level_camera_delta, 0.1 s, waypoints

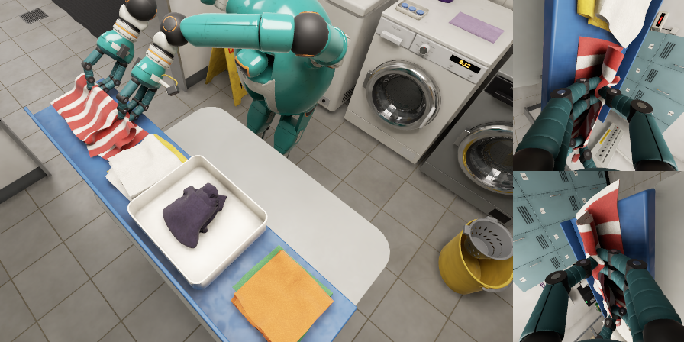R -401 580 637, -55 58 -59, 57 79 24, 0, tips 0 -8 145, 12 3 146, -12 4 147. L -305 581 541, -56 58 -59, -21 -79 -58, 0, tips 0 7 144, 12 -4 147, -12 -1 145. Base. Camera 1809, 2 83 55, 100 -2 0

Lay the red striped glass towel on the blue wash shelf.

R501501501500500499501t500531479i500476486m500475485 L501500501500500500500t500470481i500527484m500521487 B500500500
